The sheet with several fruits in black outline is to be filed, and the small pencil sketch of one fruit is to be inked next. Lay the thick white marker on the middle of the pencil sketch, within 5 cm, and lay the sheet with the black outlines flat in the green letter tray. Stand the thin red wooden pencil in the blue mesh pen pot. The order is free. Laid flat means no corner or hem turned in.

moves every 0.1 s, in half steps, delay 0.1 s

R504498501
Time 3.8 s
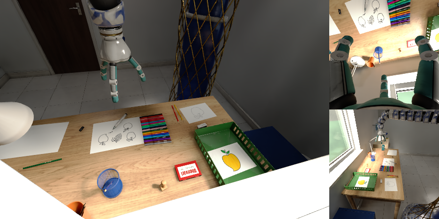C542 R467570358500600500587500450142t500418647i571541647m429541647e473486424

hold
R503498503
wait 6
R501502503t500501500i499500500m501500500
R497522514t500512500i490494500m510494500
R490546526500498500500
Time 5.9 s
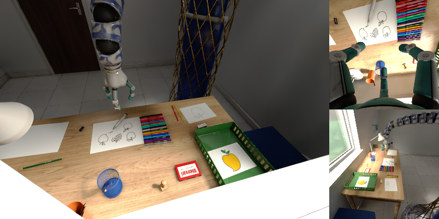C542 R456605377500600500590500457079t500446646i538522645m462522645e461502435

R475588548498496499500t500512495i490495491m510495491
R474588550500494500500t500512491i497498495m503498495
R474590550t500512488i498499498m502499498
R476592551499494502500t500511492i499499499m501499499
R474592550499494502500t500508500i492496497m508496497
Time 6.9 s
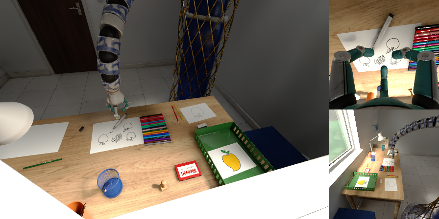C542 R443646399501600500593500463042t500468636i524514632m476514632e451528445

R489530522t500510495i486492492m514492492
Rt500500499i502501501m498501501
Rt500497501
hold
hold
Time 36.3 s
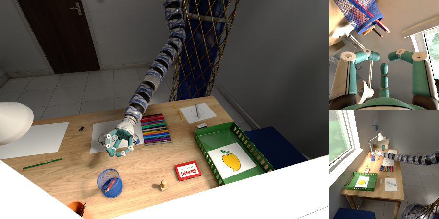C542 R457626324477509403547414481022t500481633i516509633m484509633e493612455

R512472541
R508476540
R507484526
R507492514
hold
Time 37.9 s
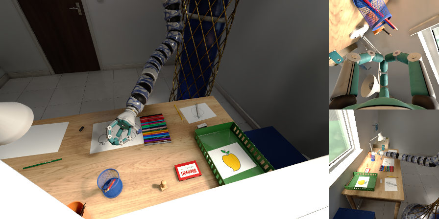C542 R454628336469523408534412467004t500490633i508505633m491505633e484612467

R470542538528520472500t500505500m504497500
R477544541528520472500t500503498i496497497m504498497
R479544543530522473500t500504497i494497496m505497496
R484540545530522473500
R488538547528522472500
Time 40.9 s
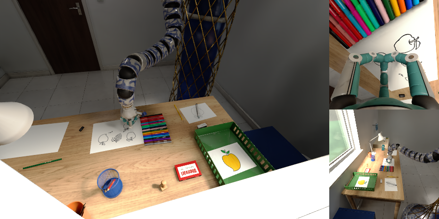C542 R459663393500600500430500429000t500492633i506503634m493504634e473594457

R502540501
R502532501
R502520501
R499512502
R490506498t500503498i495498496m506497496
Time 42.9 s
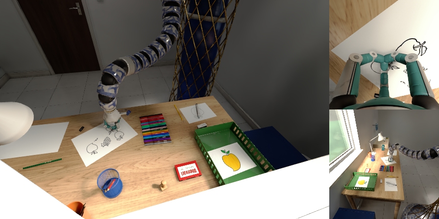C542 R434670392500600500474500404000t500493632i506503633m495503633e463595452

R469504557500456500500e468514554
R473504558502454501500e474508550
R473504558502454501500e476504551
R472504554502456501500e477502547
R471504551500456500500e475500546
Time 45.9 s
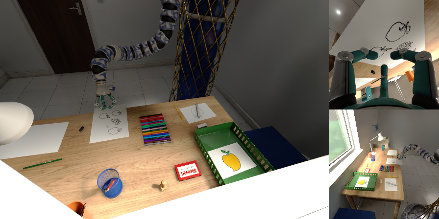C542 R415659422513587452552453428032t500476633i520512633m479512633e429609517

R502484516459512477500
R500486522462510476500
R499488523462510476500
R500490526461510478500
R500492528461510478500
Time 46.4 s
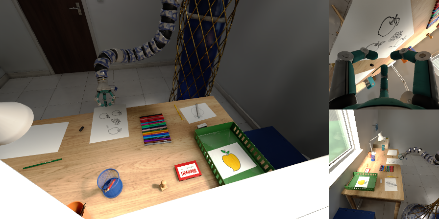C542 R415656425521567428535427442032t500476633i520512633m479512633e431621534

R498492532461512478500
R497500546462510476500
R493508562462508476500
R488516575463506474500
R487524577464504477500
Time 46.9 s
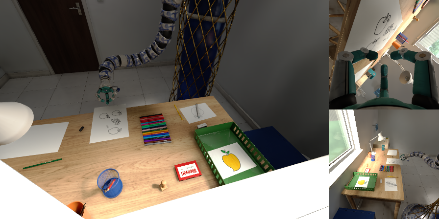C542 R414654433524539411517408464032t500476633i520512633m479512633e439636547

R489546575474504483500
R492566568486502492500
R495574545
R501564520
R503538503
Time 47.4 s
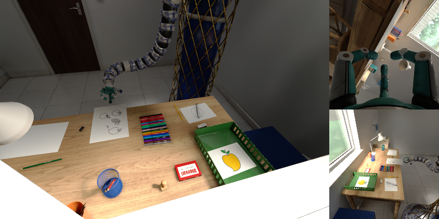C542 R411665448524520405505402480032t500476633i520512633m479512633e447649556

hold
hold
hold
hold
hold
R503498499
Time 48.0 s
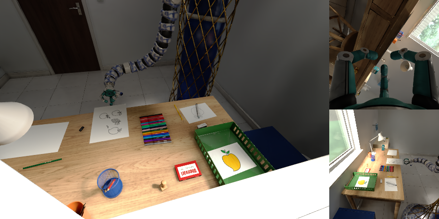C542 R411670448525521405505402480032t500476633i520512633m479512633e447651555

R501498498
hold
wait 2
R507498483e497496492
R511498466
R515498450
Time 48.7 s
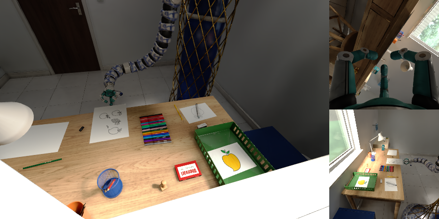C542 R412670448525521405505402480032t500476633i520512633m479512633e447650554

R516498448
R515496452
R514496458
R509496471
hold
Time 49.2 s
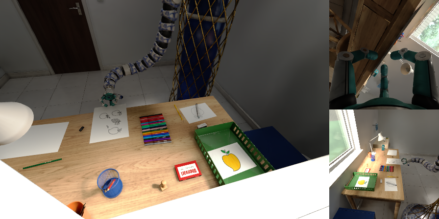C542 R414670437525521405505402480032t500476633i520512633m479512633e447650547

hold
hold
Rt500507500i495497500m505497500
Rt500513500i489494500m511494500
Ri489494500m511494500
Rt500500499i498498498m502498498
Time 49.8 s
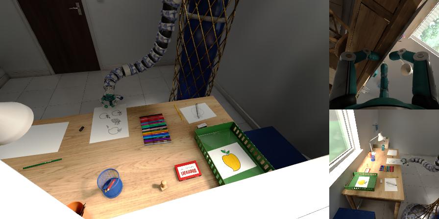C542 R415670435525521405505402480021t500483633i516510633m483510633e447650546

Rt500501499i497498498m503498498
Rt500499500m501499499
Rt500502499i496498499m504498499
hold
hold
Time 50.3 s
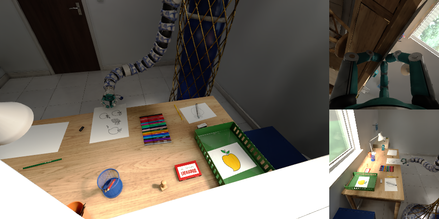C542 R415670435525521405505402480008t500487632i509506631m490506631e448650546

Rt500503502i501500502m500500502
Rt500500501i500499500m500500501
Rt500502501i501500501m500500501
Rt500501499i497499499m503498499
Ri497499499
Rt500501499
hold
Ri499499500
Rm501500500
Rm500501500
hold
R503494499i500500501
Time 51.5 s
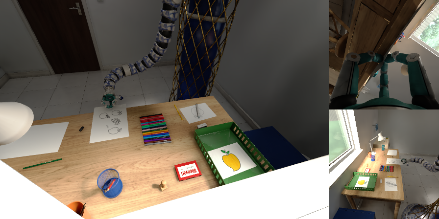C542 R415670435525521405505402480002t500489632i507504632m493504632e447650546

R505470493t500500501
R506442485502500501500
R509410478504500501500i500500499
R510388470506500502500e473452498
R512374464506500502500e464442492
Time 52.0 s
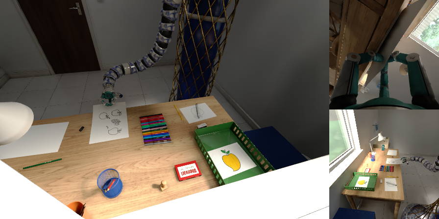C542 R415662433524522406506403478003t500489633i507504633m492505632e446647546

R513370462506500500500m500499500e460436486
R512368459504500501500i499500500e457432479
R513370458504500501500
R514372454504500501500
R517374453504500500500t500501499
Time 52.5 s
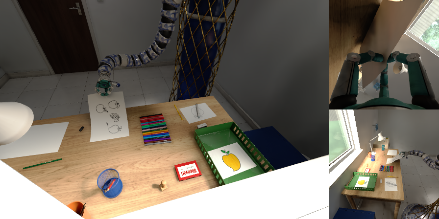C542 R417634424524527407507404474003t500489633i507504632m492504632e438633542

R515376452506500500500
R518372449506498502500
R521372448506500502500e455410446
R527380448506500502500e463412447
R551394443504500501500e479420444
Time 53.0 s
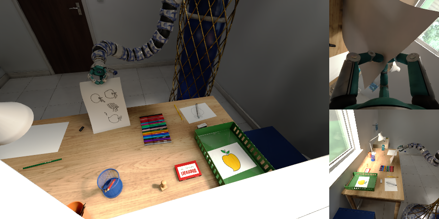C542 R421606413524532409508405469003t500489633i507504632m492504632e428615532

R576414440504500501500
R602446439504498501500
R613466442
R620482442502498501500e537478450
R624488444502500501500
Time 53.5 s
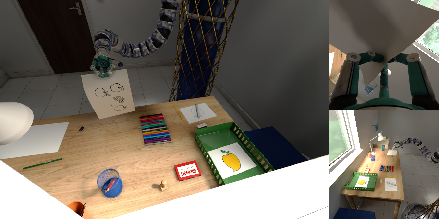C542 R437590400524536410509407465003t500489633i507504632m492504632e428601519

R627490445504498501500
R625490446
R623488445502498501500e547480435
R624488444502500501500e553478433
R625488444504500501500e557476428
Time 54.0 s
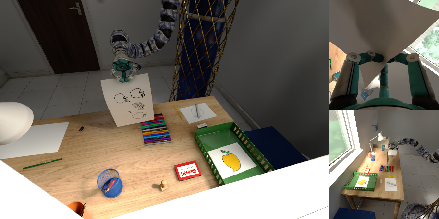C542 R464588388524538411510408463003t500489633i507504632m492504632e438596506

R627490445e563480424
R625490446504498501500
R625488446
R625488444504498501500
R625488444
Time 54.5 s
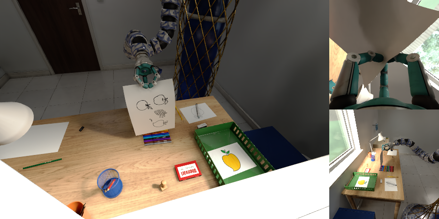C542 R491586375525541412511409461003t500489633i507504632m492504632e452592489

R624490444504500501500
R623490445
R623492445504500501500
R625494444504500501500
R627496445504500501500
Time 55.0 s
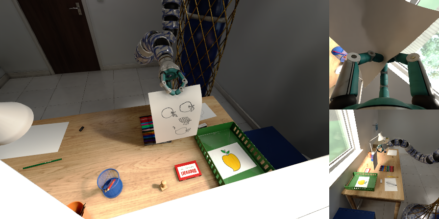C542 R518584362525543413512410459003t500489633i507504632m492504632e473590471

R626498447504500501500
R623500445504500501500
R623498445
R625500446504500501500
R623502445
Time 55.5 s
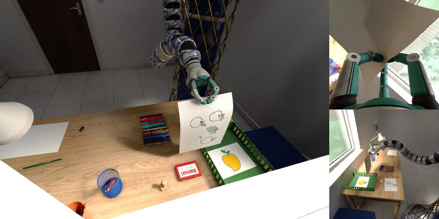C542 R546583350526545415513411457003t500489633i507504632m492504632e499589457

R625500446504500501500
R623500445e634466465
R623500445503500503500e640460474
R621500445
R620498447502500501500
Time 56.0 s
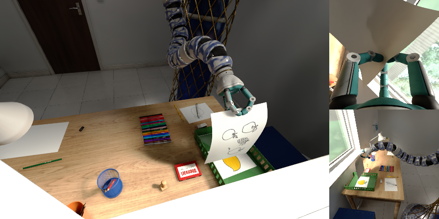C542 R572584337526548416514412454003t500489633i507504632m492504632e529584448

R612504452
R593500460502502501500
R572500470501502503500
R543498483
R517498494
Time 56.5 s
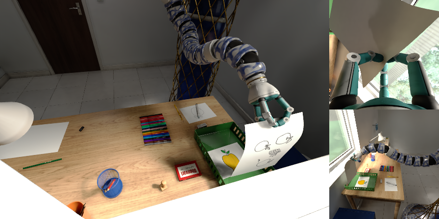C542 R596584327526550417514413452003t500489633i507504632m492504632e557575443

R503498499500500500500
hold
hold
hold
hold
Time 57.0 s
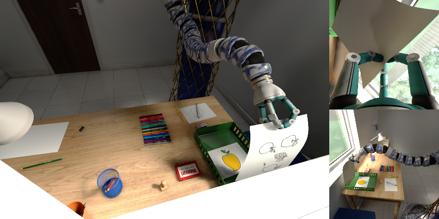C542 R598584326525550417515414452003t500489632i507504632m492504632e560573443

hold
R499498504
hold
hold
hold
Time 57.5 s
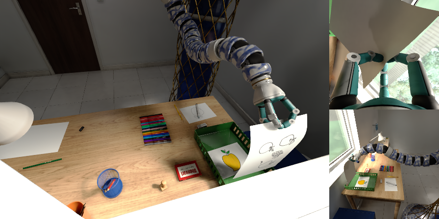C542 R598584326525550417515413452003t500489632i507504632m492504632e559573443

hold
hold
hold
hold
hold
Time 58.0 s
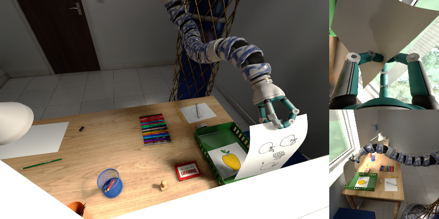C542 R598584326525550417515413452003t500489632i507504632m492504632e559573443

hold
hold
hold
hold
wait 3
R480508503500494500500
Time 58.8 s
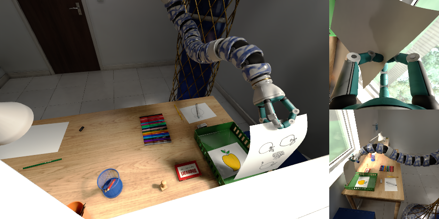C542 R598584326525550417515413452003t500489632i507504632m492504632e559573443

R461520502500488500500
R457542500500486500500
R470558501
R486572503
R493574508e485544516
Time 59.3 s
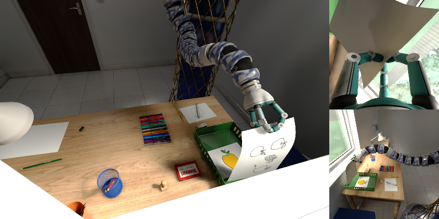C542 R592591326530550419518414453003t500489632i507504632m492504632e550579441

R495566524504500501500e485538522
R494554543509500504500
R489540560515500506500
R489528571519500507500
R488520575519502507500
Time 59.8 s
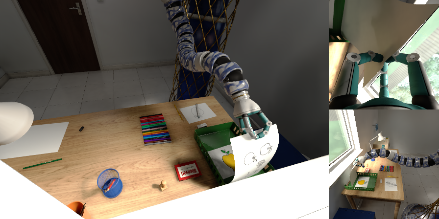C542 R590605332530554422520416449003t500490632i507504632m492504632e546588446

R488520575520502508500
R486528574521502506500
R488528573521502506500
R489530571521502506500
R489532571522502509500
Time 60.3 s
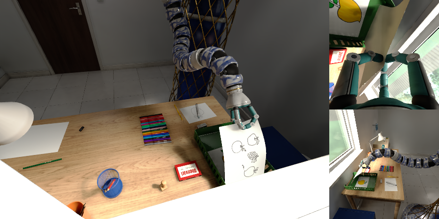C542 R587611348526567430523425437003t500490632i507504632m492504632e539591451

R490536569520502508500
R489544567519502507500
R490546563516502504500
R491548561514502503500
R492552557514502503500e482522523
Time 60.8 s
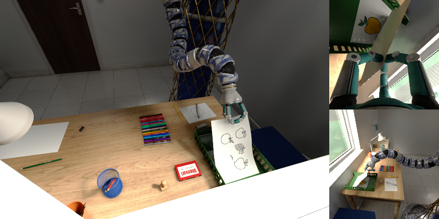C542 R585620363521577439525436428002t500490632i507504632m492504632e535595455

R494556553513502505500
R497558540
R499556523506500502500
R501556509
R501556503
